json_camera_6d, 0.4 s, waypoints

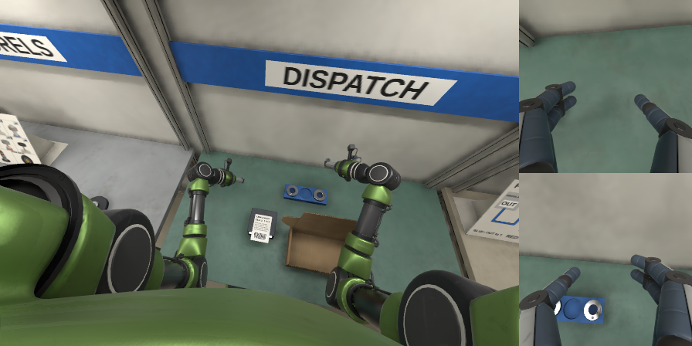R 334 -53 799, 14 -30 94, 99 -2 -15, 72, tips 0 -45 146, 12 44 146, -12 44 147. L -133 14 944, 12 -5 99, 94 33 -9, 84, tips 0 51 145, 12 -50 146, -12 -50 147. Base. Camera 1779, 0 -50 -86
{"right": {"position": [0.334, -0.053, 0.799], "rotation": [-0.066, -0.954, -0.292, 0.988, -0.021, -0.154], "gripper": 0.072, "thumb": [0.000, -0.045, 0.146], "index": [0.012, 0.044, 0.146], "middle": [-0.012, 0.044, 0.147]}, "left": {"position": [-0.133, 0.014, 0.944], "rotation": [0.318, -0.944, -0.086, 0.941, 0.326, -0.095], "gripper": 0.084, "thumb": [0.000, 0.051, 0.145], "index": [0.012, -0.050, 0.146], "middle": [-0.012, -0.050, 0.147]}, "base": [0.000, 0.000, 0.000]}

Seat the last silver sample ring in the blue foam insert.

{"right": {"position": [0.334, -0.053, 0.799], "rotation": [-0.065, -0.954, -0.292, 0.988, -0.020, -0.154], "gripper": 0.073, "thumb": [0.000, -0.045, 0.146], "index": [0.012, 0.044, 0.146], "middle": [-0.012, 0.045, 0.147]}, "left": {"position": [-0.268, 0.006, 0.959], "rotation": [0.206, -0.976, -0.071, 0.978, 0.208, -0.013], "gripper": 0.085, "thumb": [0.000, 0.051, 0.145], "index": [0.012, -0.051, 0.146], "middle": [-0.012, -0.050, 0.147]}, "base": [0.000, 0.000, 0.000]}
